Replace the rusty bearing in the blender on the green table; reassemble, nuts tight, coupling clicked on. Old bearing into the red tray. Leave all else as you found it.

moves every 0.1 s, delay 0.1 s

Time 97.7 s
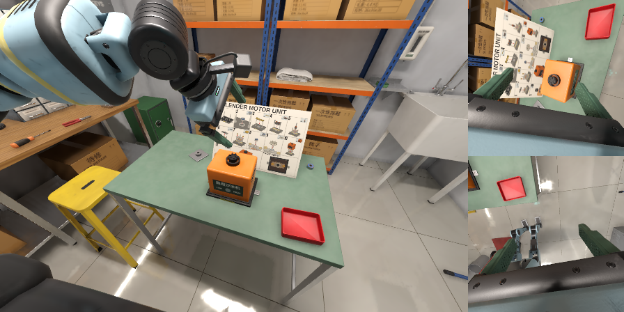C540 R594531280500600500598500479110e618486206 L502548335544580541471556422110e402518300 E512540

L470523475483492513500
L472518475485493513500
L474515477486494512500
L477511479488495510500
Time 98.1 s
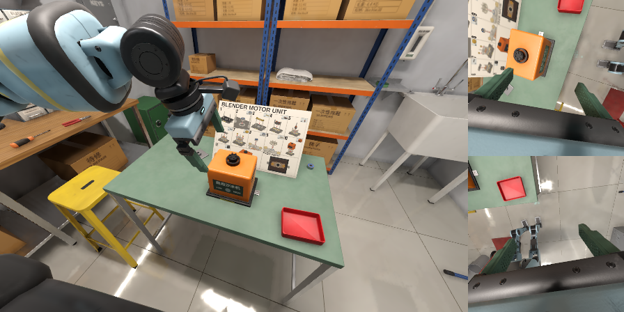C540 R594530280500600500598500479110e618486206 L488559324523595522474527408110e400519300 E512540

L479508481490496509500
L482506484491497509500
L485505487492497508500
L489503489494498506500
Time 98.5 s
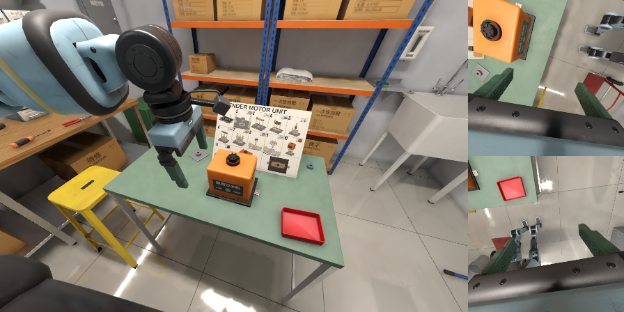C540 R594530280500600500598500479110e618486206 L477564315506600506478507403110e398519299 E512540

L491502492496499504500
L494501495497499502500
L497501497
L499500499500500501500
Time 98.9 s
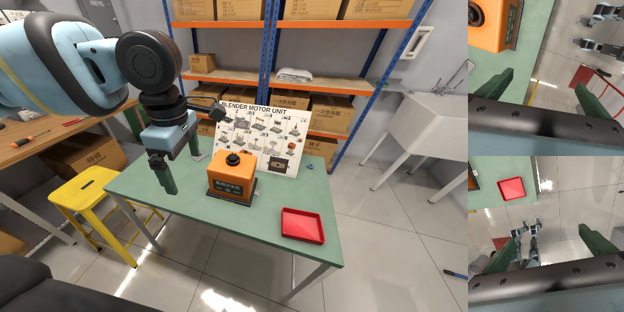C540 R594530280500600500598500479110e618486206 L474564312501600500480500402110e398519299 E512540

L500500500
hold
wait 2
R501500500
R503500499501501501500
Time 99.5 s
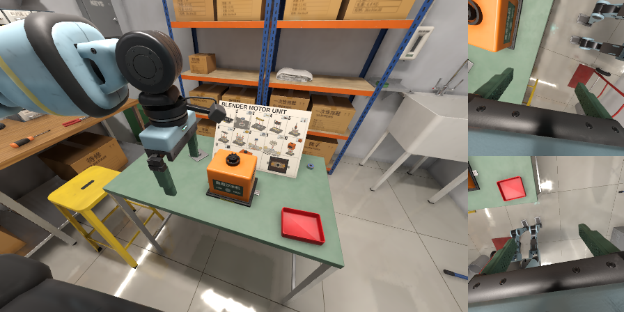C540 R594530280500600500598500479110e618486206 L474564312500600500480500402110e398519299 E512540

R506499497502502501500
R509499496502503501500e504503490
R511499496503504502500e504504488 Le500504502
R512500495504505503500e506506486
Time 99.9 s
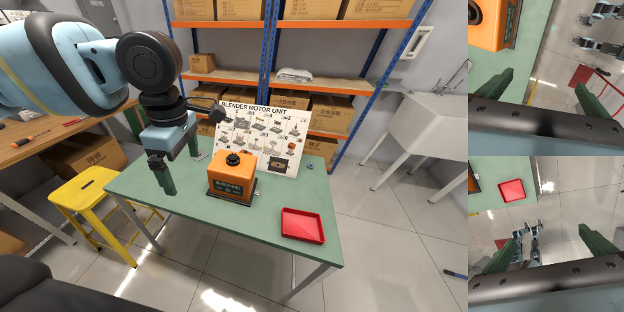C540 R597530279499600503597502476110e619487204 L474564312500600500480500402110e398519299 E512540

R514501494504505503500e508509485
R515500493504506504500e508511483
R516502493505506505500e509514482
R517503493506506505500e510516481
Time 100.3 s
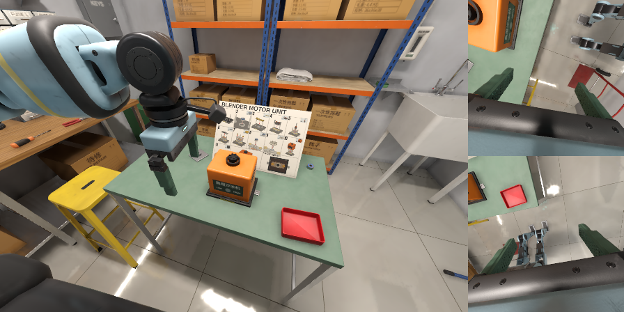C540 R603530276494599509595508469110e623491197 L474565312500600500480500402110e398520299 E512540

R517504492506507506500e511518481
R516506493506507507500e512521481
R515508494506506507500e512523483
R514510495506505508500e512526484
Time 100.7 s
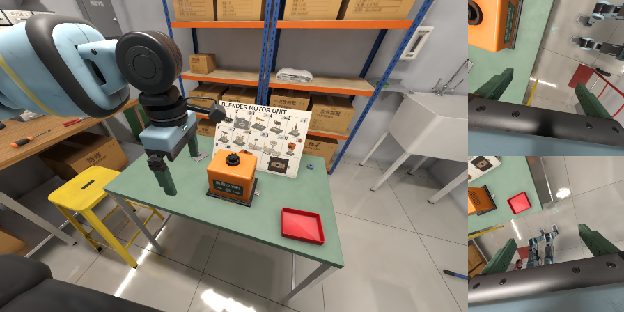C540 R610532273486597519590520461110e628499188 L474564312500600500480500402110e398520299 E512540

R511511497506505508500e512528486
R508512499506504509500e513531489
R505513501506503509500e513532492
R502515504506502510500
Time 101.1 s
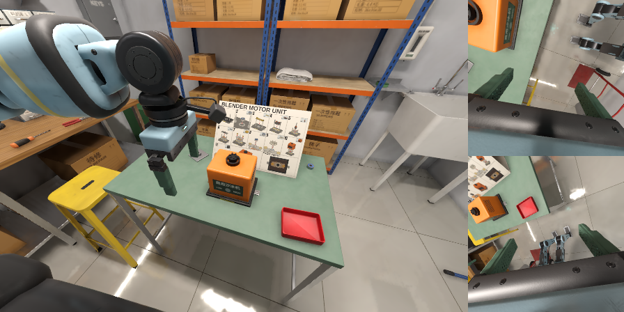C540 R615537271476592530583536457110e633512182 L474564312500600500480500402110e398520299 E512540

R498515508506500510500
R493514511506499509500e511534507
R488513513506498509500e510533510
R484514515505495508500e510533515
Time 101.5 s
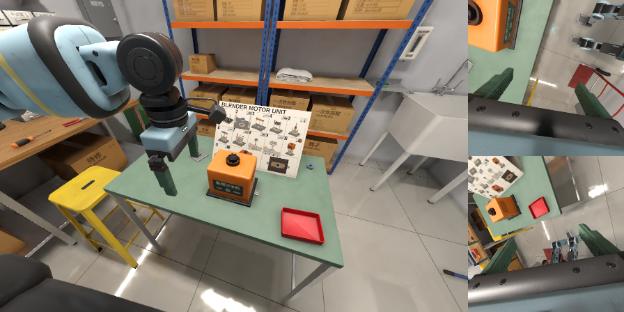C540 R615543274463585539576551460110e638527182 L474565312500600500480500402110e398521299 E512540

R480514516505490506500e509529521
R476516516505485503500e509527527
R474517515505481499500e506527531
R470516515507477497500e505524537
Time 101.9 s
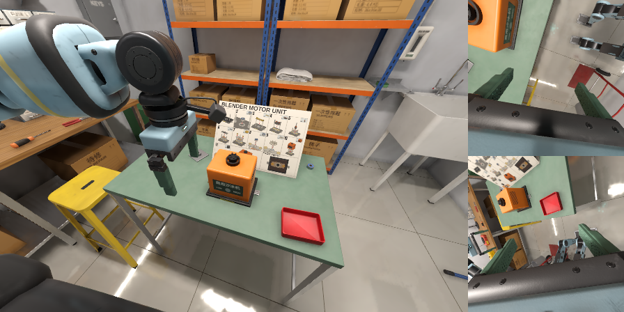C540 R604551282449577537576561479110e643543195 L474565312500600500480500402110e398520299 E512540

R467516515507474495500e503516538
R465515514507472493500e500510542
R463511512508471491500e498505543
R464510510507472490500e495499543
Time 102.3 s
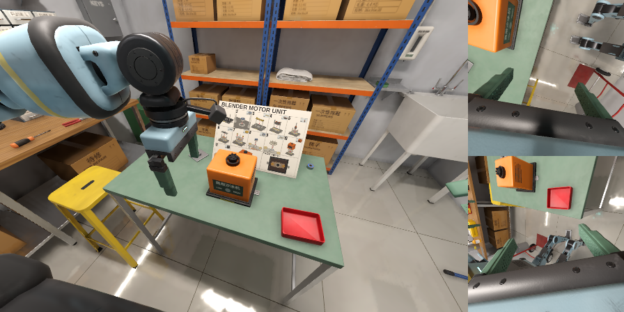C540 R592557288443578526582556512110e643548207 L474565312500600500480500402110e398520299 E512540

R466509508507473489500e493495541
R468507507507474489500e492490537
R471506505506475488500e490487536
R474505504506475487500e489483533
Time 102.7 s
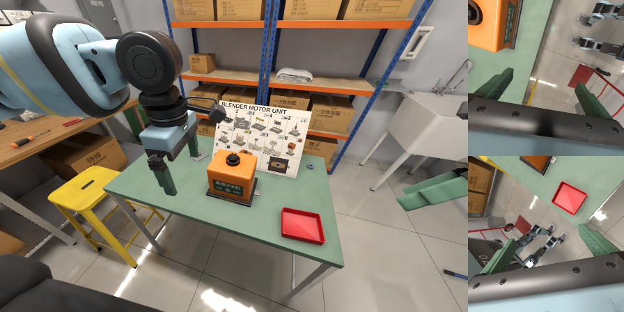C540 R577561292449585511576539551110e641546225 L474564312500600500480500402110e398520299 E512540

R477505503505477488500e488481529
R480504502504478487500e488480526
R483504501504480487500e486480525
R486503501504482487500e486478521
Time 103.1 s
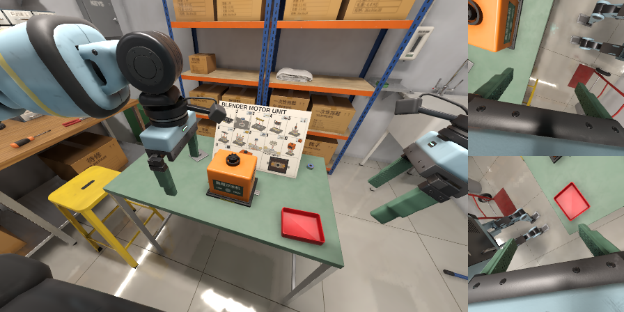C540 R565563293466594501556519581110e634536242 L474565312500600500480500402110e398521299 E512540

R490502501503484488500e487478518
R492501501502485489500e486480515
R494502501502487489500e488482512
R496501501502489490500e490484509
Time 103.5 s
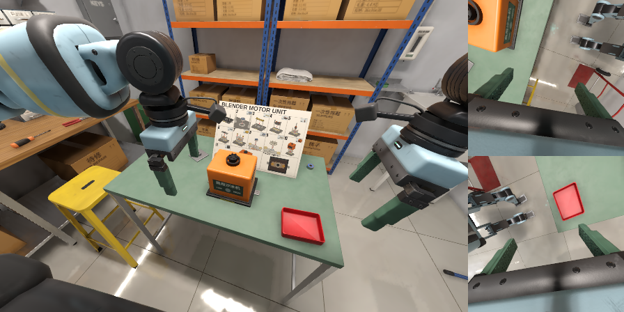C540 R561564294482598499538508592110e629529248 L474565312500600500480500402110e398520299 E512540

R498501500501490492500e490487508 L500500500
R499499501501492493500e493486504
R499501501501494494500
R499500500501496496500
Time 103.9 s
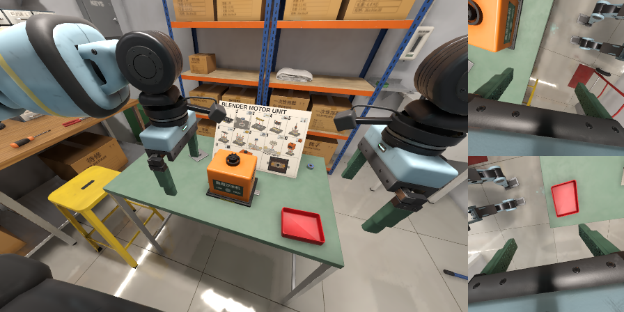C540 R560565294495600499524502597110e625522251 L474565312500600500480500402110e398520299 E512540

R500500500500497497500e497494501
hold
R500500500
hold
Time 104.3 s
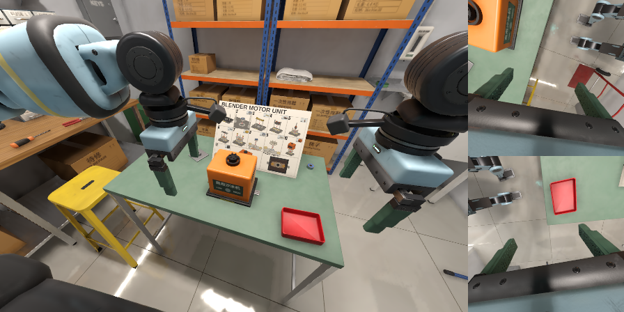C540 R560564294500600500520500598110e623520252 L474565312500600500480500402110e398520299 E512540

hold
hold
B505504500
B512510500
B521517499
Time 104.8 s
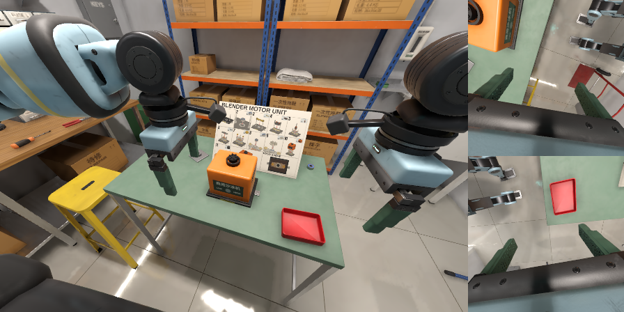C540 R559564294500600500520500598110e623520252 L474564312500600500480500402110e398521299 E512540

B528523499
B533529499
B537532499
B539533499
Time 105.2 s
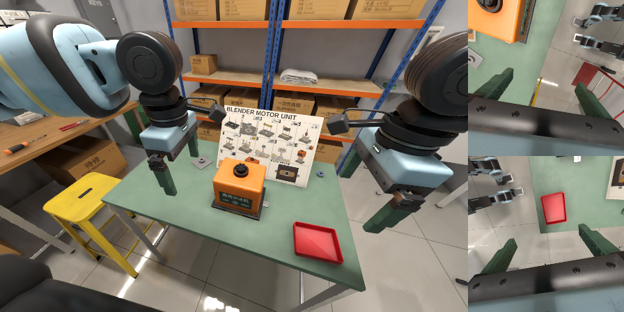C540 R559565294500600500520500598110e624520250 L474564312500600500480500402110e399520297 E512540

B539533499
B537532499
B534529499
B530525499
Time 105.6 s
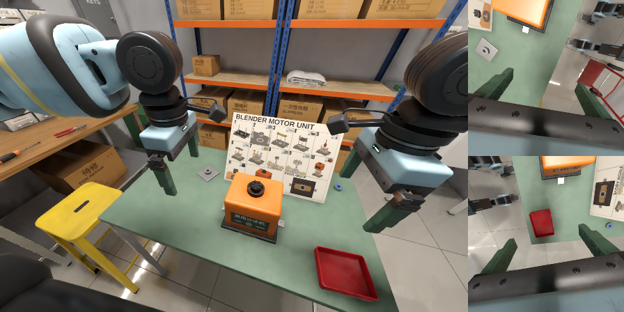C540 R559565294500600500520500598110e625520249 L474565312500600500480500402110e399520297 E512540

B524520499
B516514499
B508507500
hold
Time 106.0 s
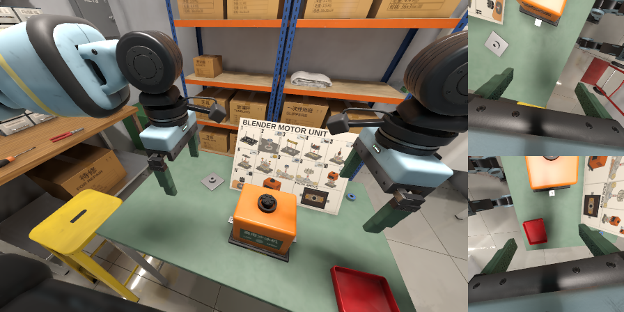C541 R560565294500600500520500598110e624520250 L474565311500600500480500402110e399520298 E512540

hold
hold
hold
hold
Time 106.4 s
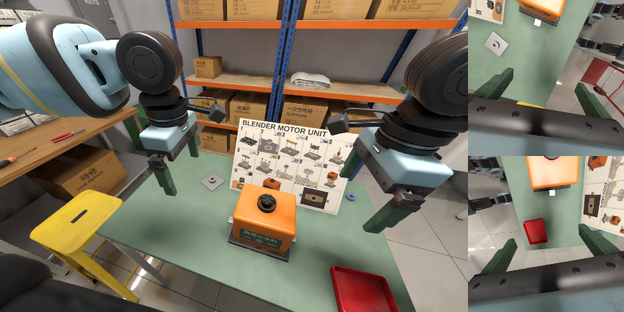C540 R559564294500600500520500598110e623520252 L474564312500600500480500402110e398520299 E512540

hold
hold
R491505504500501500491
R480511510500502500476
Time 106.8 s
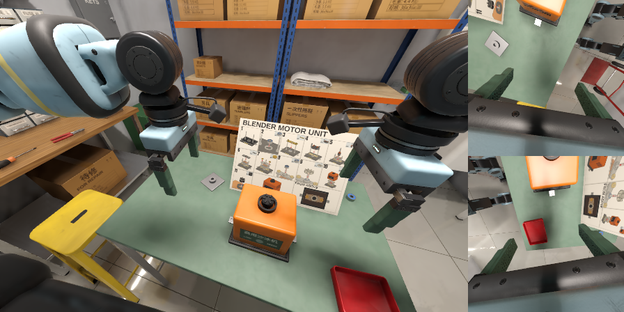C540 R559565294500600500520500598110e623520252 L474564312500600500480500402110e398520299 E512540

R470517515500502500500
R464520518500503500478
R460522520500504500500e469503530
R460522520500504500483e467503528
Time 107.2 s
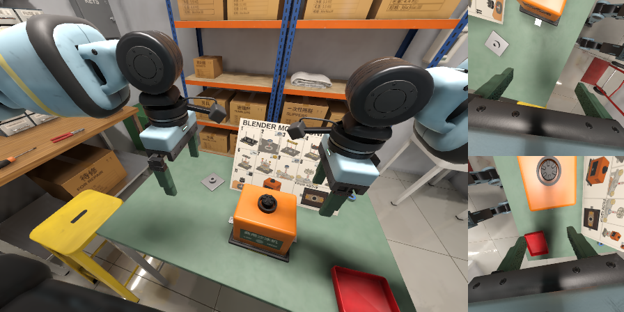C540 R545572301500600499524501597070e614521262 L474564312500600500480500402110e398520299 E512540

R461522519501504500500e464505527
R463521518501503500492e467507523
R471515514501502501500
R481511509500502500500
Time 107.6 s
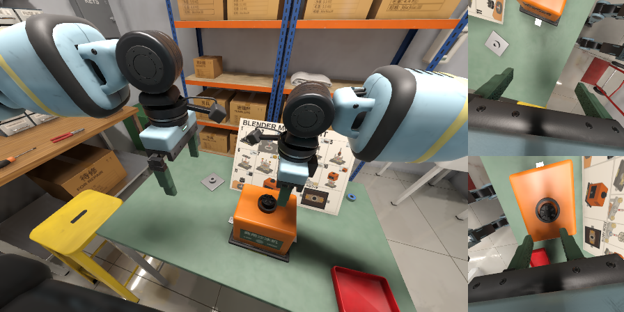C540 R529581309500600500529500596048e599523274 L474564311500600500480500402110e398520299 E512540

R491505505
hold
hold
hold
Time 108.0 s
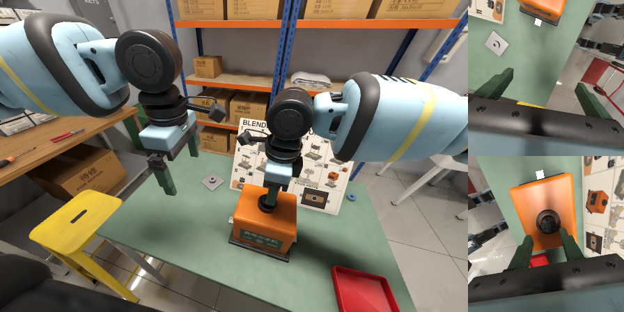C540 R525583311501600500530500595048e594524277 L474564311500600500480500402110e398520299 E512540

hold
R499509503
R498519506501500501500
R498522505
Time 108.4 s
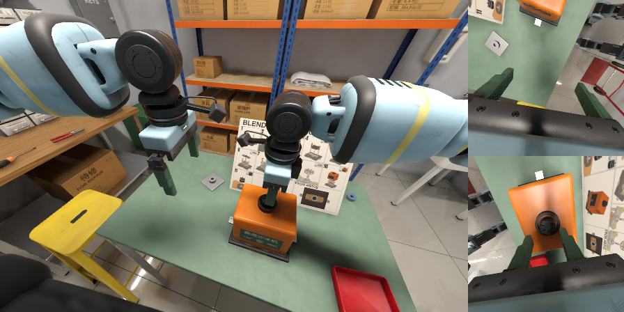C540 R525586312500600500530500595048e594525277 L474564311500600500480500402110e398520299 E512540

R499520503
R499515501
R500509500
R500504500
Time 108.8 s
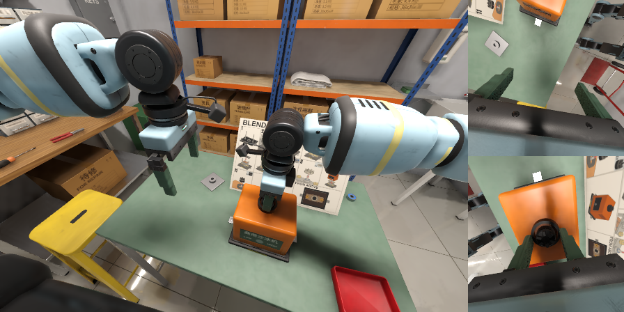C540 R524594313500600501530500595048e593530279 L474564311500600500480500402110e398520299 E512540

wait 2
R500500500500500500460
R500500500500500500460
R500500500500500500460
hold
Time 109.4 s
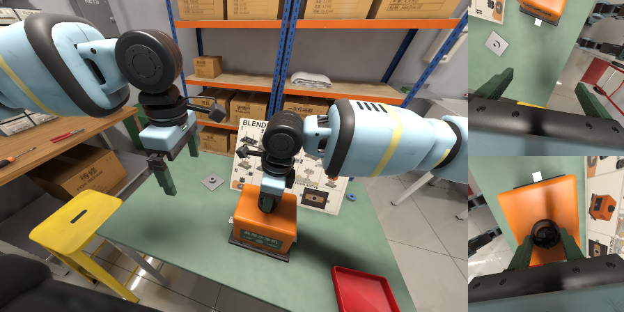C540 R524594313500600501530500595048e594531279 L474564311500600500480500402110e398520299 E512540

R500500500500500500460
R500500500500500500490
R500500500500500500490
R500500500500500500490
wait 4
R500496500
R500491500e500491498 L502501500500500500496
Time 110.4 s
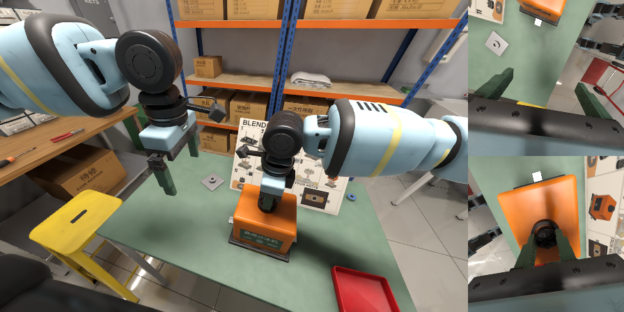C540 R524594313500600501530500595033e594531279 L474564311500600500480500402110e398520299 E512540

R502481499 L511505500
R506474496500500500500 L522510500500501500492
R518480488 L534516501500502500500
R530492480 L543520502500503500492
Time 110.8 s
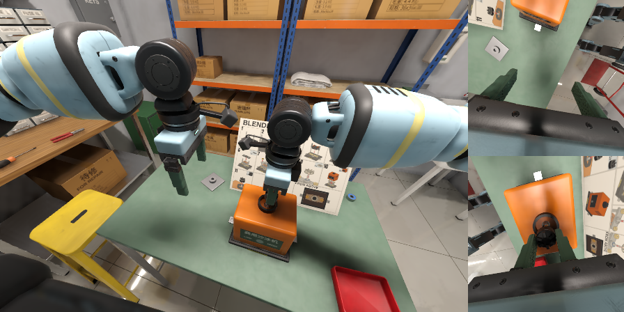C540 R526587312500600501530499595033e595527278 L481567312500600500479500402098e403521302 E512540

R538506475 L547522502500503500500e544504516
R540516473 L548521501501503500492e545503513
R539524473 L548522501501503500500e546506511
R536530475 L547522502500503499493e545508509
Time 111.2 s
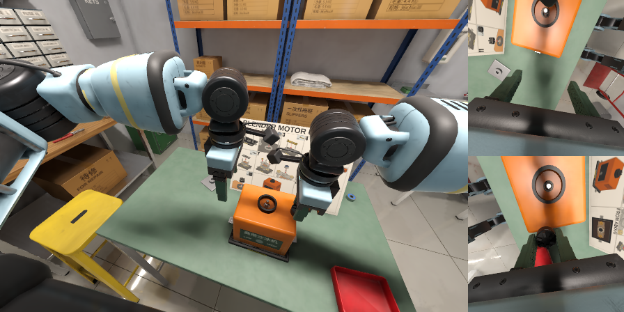C540 R542590301500600501530499595033e610528268 L501577312499600500474500403082e421523308 E512540

R533535478 L546522502500502499500
R529538481499500500500e524518478 L543518502501502499497
R524543484e519520482 L533515501500502500500
R518546487e512522488 L522510501
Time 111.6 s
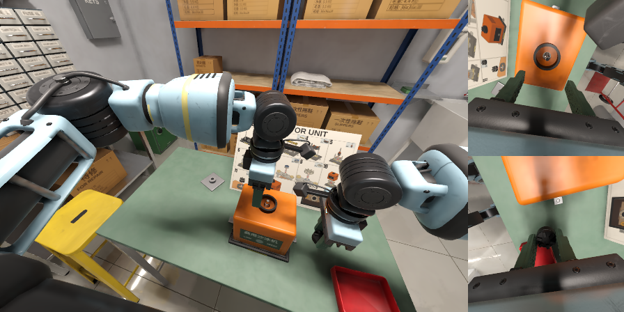C540 R556606291500600500530500595033e623536258 L520586312500600500471500404072e441527311 E512540

R511548492e506524495 L510506500
R506545496e502523499 L503501500501501499500
R502537498e499518502
R501524500
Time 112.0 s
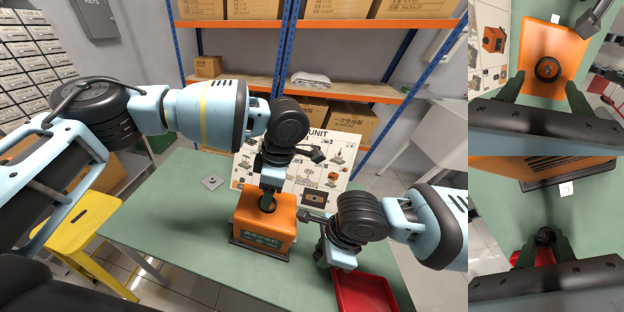C540 R561627288500600499530501595033e627546254 L525588312500600500469500405072e447528311 E512540

R500512500
R500504500
hold
hold
R500503501 L501508499
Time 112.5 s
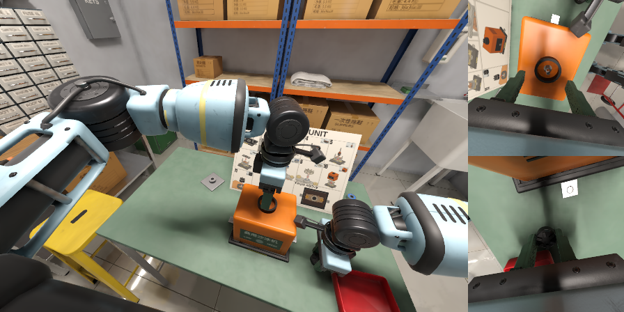C540 R561632288500600500530500595033e626549255 L525588312500600500469500405072e447528311 E512540

R499507501 L503517498
R499507500 L503519498500501500500
R500505500 L502517498
R500504500 L501512499
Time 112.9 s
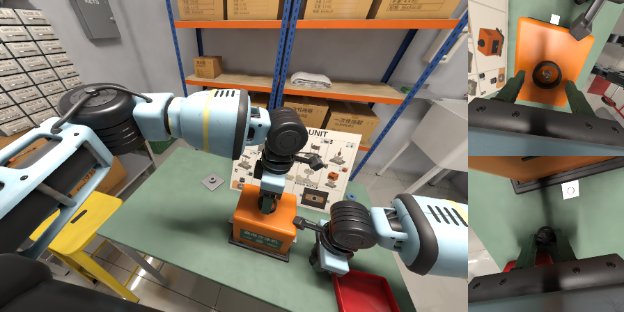C540 R561634288500600500530500595033e625551256 L525593312500600500469500405072e448532311 E512540

R500504500 L500508499
L500504500
R500502500
hold
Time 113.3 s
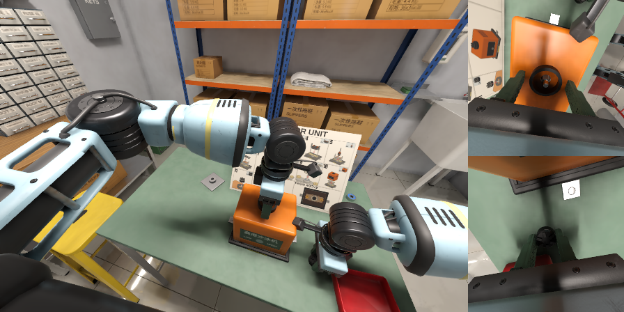C540 R561635288500600500530500595033e625551256 L526597311500600500468500405072e448534312 E512540

L500500500500500500460
L500500500500500500460
L500500501500500500460
L500500501500500500460
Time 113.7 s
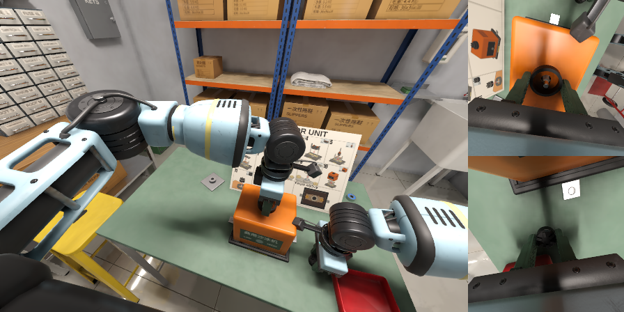C540 R561635288500600500530500595033e625551256 L526597311500600500468500405054e448534312 E512540

L500500500500500500490
L500500500500500500490
L500500500500500500490
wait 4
R500501500500500500515 L500489500
R500500500 L500477500
L500468501e499482497
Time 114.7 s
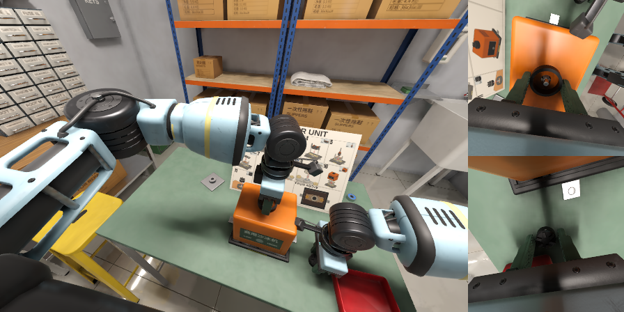C540 R561635288500600500530500595048e625551256 L526594311500600500468500405053e448533311 E512540

L500466500e499480496
L501465499e501483496
L501466500e501483496
L500468500e501483495
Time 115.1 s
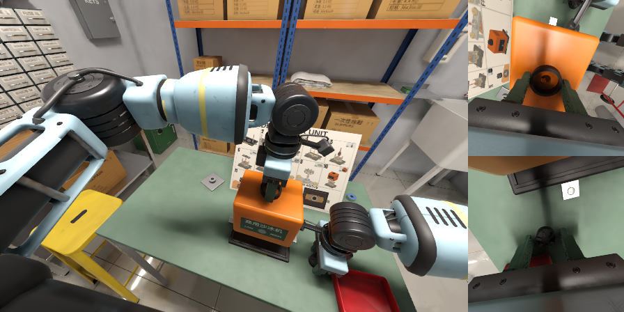C540 R561635288500600500530500595048e625551256 L526580311500600500468500405053e448526310 E512540

L500466500e500484495
L501466499e501486495
L500467500e501484494
L500466500e503482493
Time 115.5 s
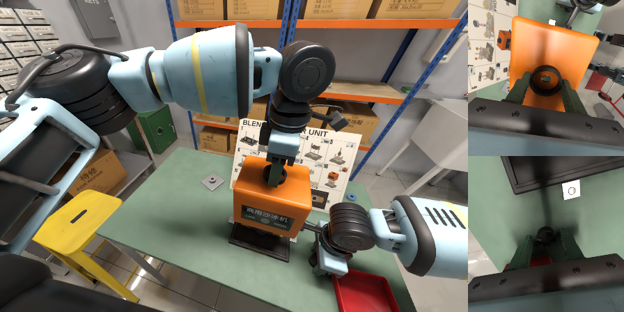C540 R561635288500600500530500595048e625551256 L526565311500600500468500405053e448519308 E512540

L499467500e501486494
L496471501e497488495
L489478502e492490497
L475487505e477494500
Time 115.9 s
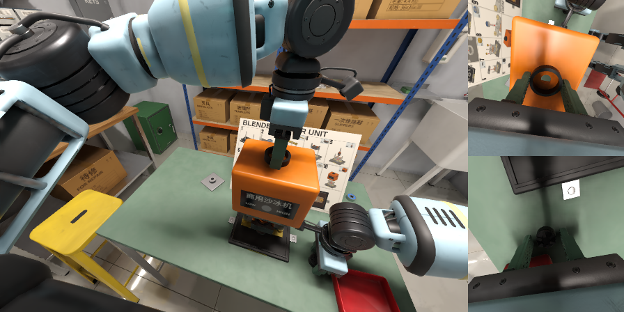C540 R561635288500600500530500595048e625551256 L524553312500600500468500405053e449513305 E512540

L461496507499500500500e463500503
L452505508499500500500e454505503
L451508508
L451511507
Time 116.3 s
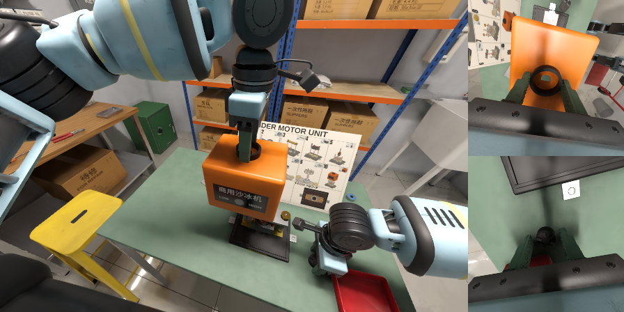C540 R561635288500600500530500595048e625551256 L507552315500600500468500405053e434512306 E512540

L451513507
L451515508e454513493
L451516508e456513490
L451516508e457515488
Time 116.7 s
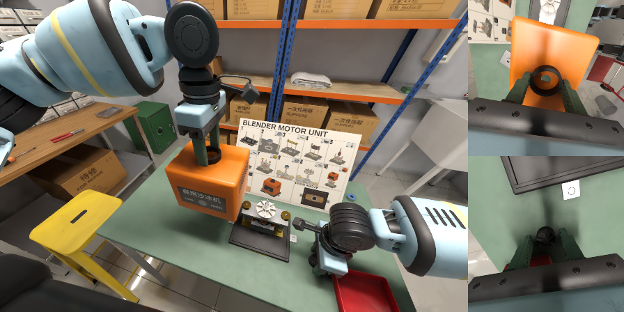C540 R561635288500600500530500595048e625551256 L485559319500600500468500405053e413518305 E512540

L452516508e459516486
L452518507e459518483
L453520507e462517481
L453520507499500500500e464517479
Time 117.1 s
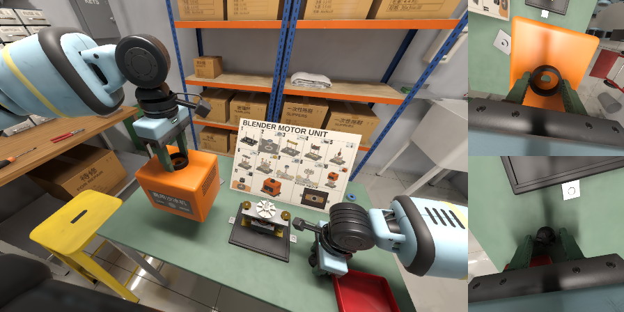C540 R561635288500600500530500595048e625551256 L464567322500600500468500405053e394525298 E512540

L453519508e467517478
L454522507e470516477
L455523507e472514475
L456524507
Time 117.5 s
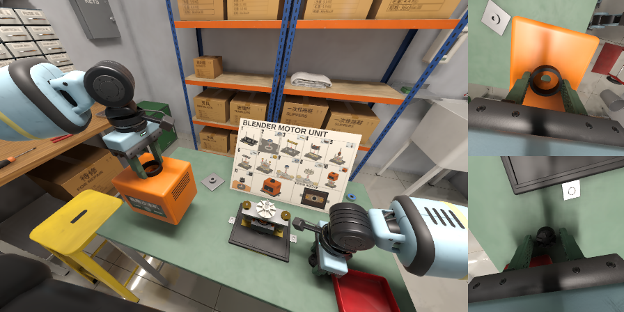C540 R561635288500600500530500595048e625551256 L443577326500600500468500405053e379533289 E512540

L457526507
L463529506
L472530504
L485527502
